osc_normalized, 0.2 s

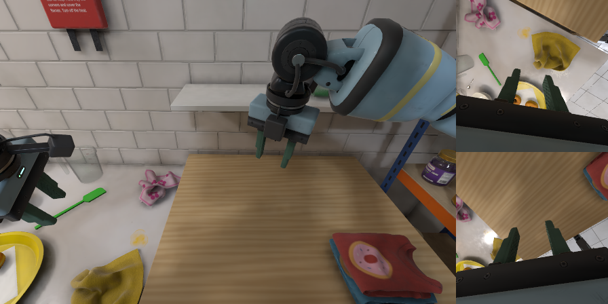R 484 -160 1161, 15 0 -99, -61 -79 -10, 45. L 440 256 1131, 30 2 -95, -95 -3 -30, 39. Base. Head -9 34. Camera 160 -17 1408, 81 -12 -57, -15 -99 0

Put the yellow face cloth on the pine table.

[0.000, 0.000, 0.000, 0.000, 0.000, 0.000, 0.19, 0.000, 0.000, 0.000, 0.000, 0.000, 0.000, 0.29, 0.013, 0.039, 0.123, 0.000, 0.000]
